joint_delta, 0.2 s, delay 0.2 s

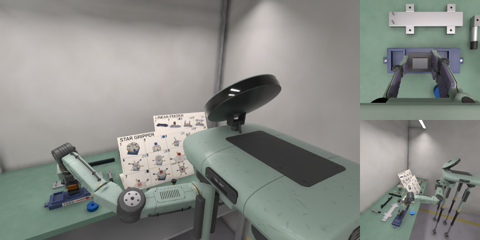R joints -92 93 70 62 -95 -87 -151, 629 563 949, 43 0 -90, 0 -100 -1, 47. Torso joints 606. Base. Camera -317 468 1580, 84 -44 -33, -46 -89 3

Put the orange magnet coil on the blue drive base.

R520511508468500478501490 B500500500
